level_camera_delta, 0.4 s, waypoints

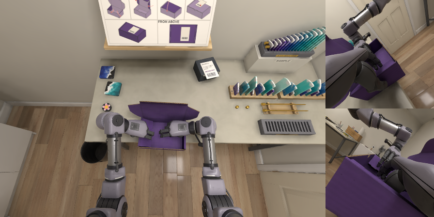R 22 788 154, -52 85 -1, -85 -52 -3, 38, tips 16 24 119, 23 76 126, 5 76 125, -11 40 66, -27 38 59. L -99 766 146, 14 99 -1, -98 14 10, 44, tips 15 -20 124, 23 -80 125, 5 -80 125, -11 -40 64, -27 -38 58. Base. Head 0 69. Camera 1662, 0 93 36, 100 0 0

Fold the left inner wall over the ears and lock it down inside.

R500507495499500500519t502481503i500500500m500500500r500500500l500500500 L497501498500501501482t501493499i500504500m500503499r500499498l500500499 B500500500
